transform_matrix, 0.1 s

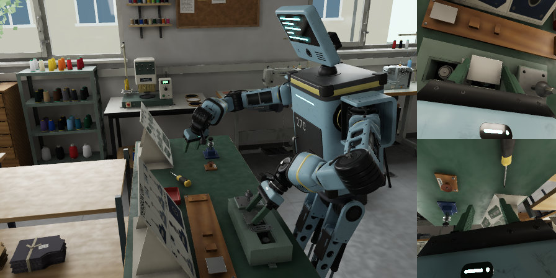R 537 -285 999, 21 -44 -87, 91 42 1, 56. L 387 250 941, 64 -1 -77, -1 -100 0, 71. Base. Camera 711 1286 1619, -15 -93 -34, -99 17 -2
right matrix: -0.363 0.907 0.212 0.537 0.795 0.420 -0.437 -0.285 -0.486 0.010 -0.874 0.999; gripper: 0.056
left matrix: 0.769 -0.013 0.639 0.387 -0.008 -1.000 -0.011 0.250 0.639 0.003 -0.769 0.941; gripper: 0.071
base: 0.000 0.000 0.000

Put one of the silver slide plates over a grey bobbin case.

right matrix: -0.364 0.907 0.209 0.537 0.795 0.420 -0.437 -0.285 -0.485 0.007 -0.875 0.997
left matrix: 0.775 -0.014 0.631 0.367 -0.009 -1.000 -0.011 0.243 0.631 0.003 -0.775 0.933; gripper: 0.065
